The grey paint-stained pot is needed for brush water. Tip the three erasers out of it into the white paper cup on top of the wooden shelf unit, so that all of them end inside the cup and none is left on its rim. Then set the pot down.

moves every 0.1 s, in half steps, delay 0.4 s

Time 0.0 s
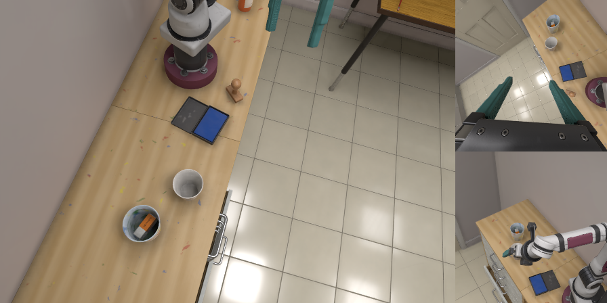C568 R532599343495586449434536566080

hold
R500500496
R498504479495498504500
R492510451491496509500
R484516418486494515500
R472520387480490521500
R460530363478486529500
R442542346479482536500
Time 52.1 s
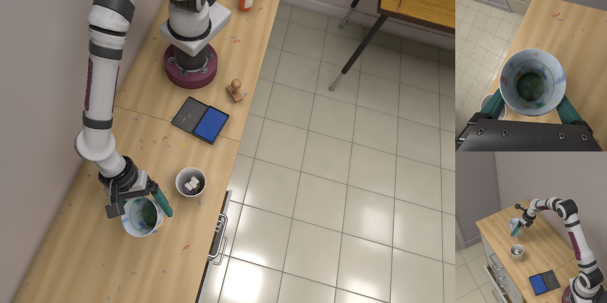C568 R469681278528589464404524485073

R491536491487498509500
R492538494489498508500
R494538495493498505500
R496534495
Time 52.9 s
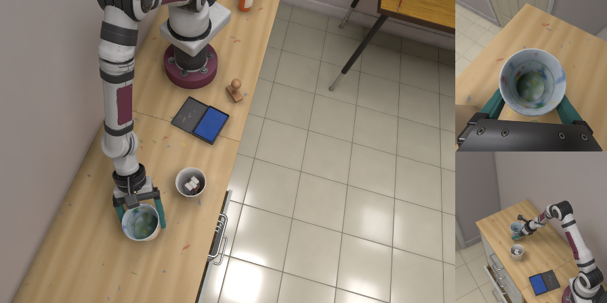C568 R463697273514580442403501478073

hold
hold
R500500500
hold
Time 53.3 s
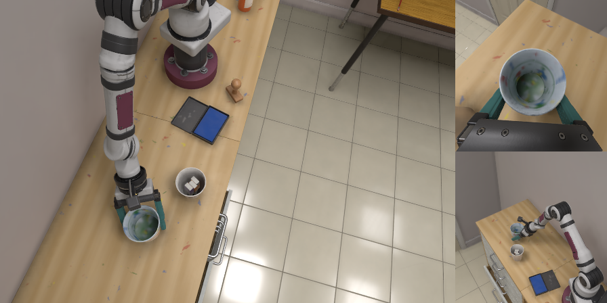C568 R463699273514580442403501478073

hold
R497470519
R492440538
R487422547
R490420546504500500500
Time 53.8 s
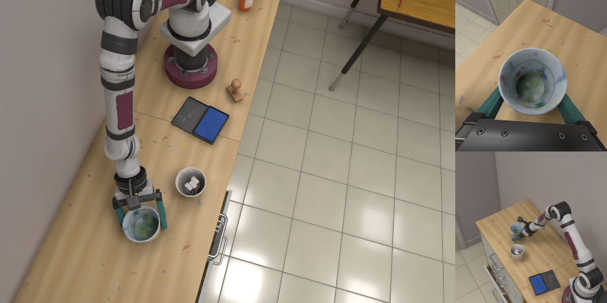C568 R463700273514580442403501478080

R492434537508500502500
R493450528513500502500
R494458520516500504500
R495458518516500504500
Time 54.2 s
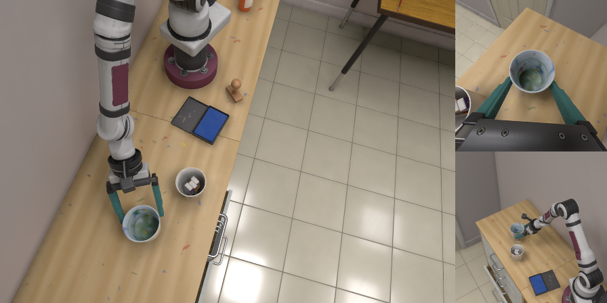C568 R461687280514580442403501478080

R496450516518500505500
R494448515518500505500
R495466511513500505500
hold
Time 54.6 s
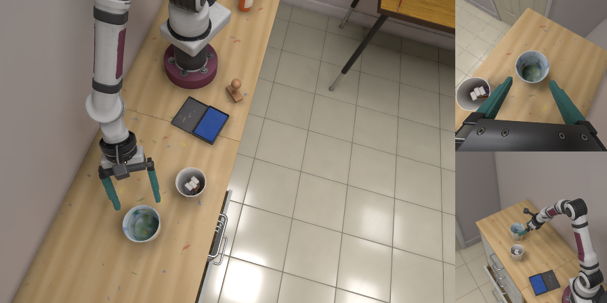C568 R460676286512585449403501478080

hold
hold
hold
hold
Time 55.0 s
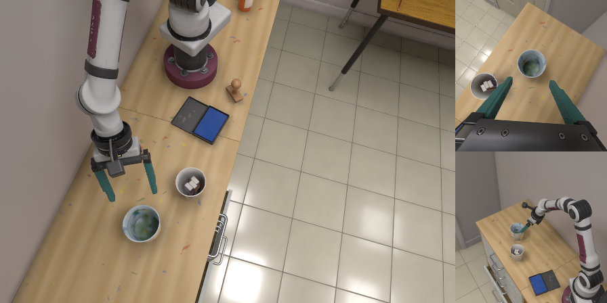C568 R459668288510590458403500478080

hold
hold
hold
hold
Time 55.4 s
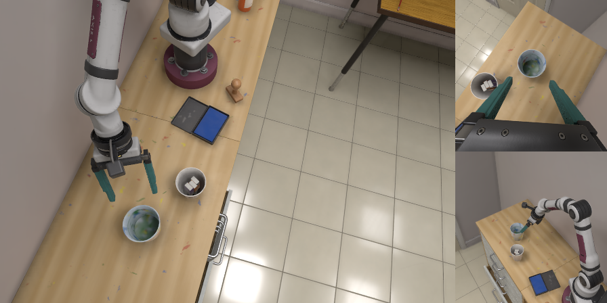C568 R460668288510590458403500478080

hold
hold
hold
hold
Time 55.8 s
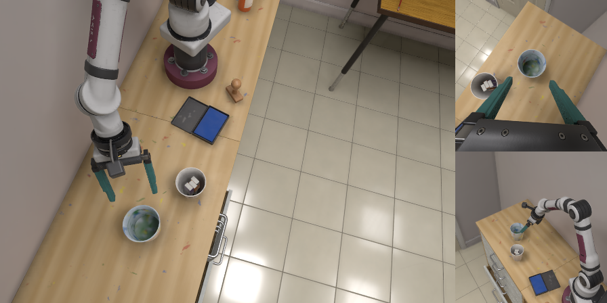C568 R460668288510590458403500478080

done
